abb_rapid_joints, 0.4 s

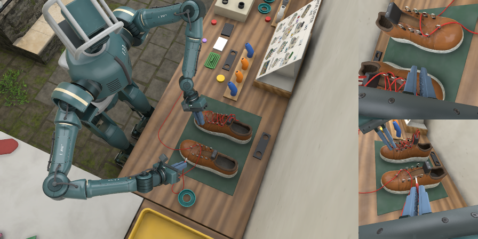R joints 87 70 -97 104 -53 35 -86, 513 -213 190, 40 72 -56, 88 -13 46, 5. L joints 118 15 -144 114 -149 28 51, 491 33 112, 53 -36 -77, -84 -9 -54, 8. Torso joints 400. Base. Camera 676 -530 1392, -20 38 -90, 90 43 -2
T_ROB_R: MoveAbsJ [86.6,69.8,-97.3,103.7,-52.5,34.7,-85.5], vmax, fine, tool0;
T_ROB_R: g_MoveTo 4.6;
T_ROB_L: MoveAbsJ [118.4,14.5,-143.8,114.1,-148.8,28.4,51.5], vmax, fine, tool0;
T_ROB_L: g_MoveTo 7.8;
Set_torso [400.1];
Set_base [0.0,0.0,0.0];

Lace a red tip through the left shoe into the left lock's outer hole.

T_ROB_R: MoveAbsJ [76.5,59.5,-96.5,92.8,-48.1,31.5,-93.3], vmax, fine, tool0;
T_ROB_R: g_MoveTo 0.0;
T_ROB_L: MoveAbsJ [117.4,14.0,-142.1,113.1,-146.7,29.5,47.6], vmax, fine, tool0;
T_ROB_L: g_MoveTo 8.9;
Set_base [-0.3,0.1,0.0];
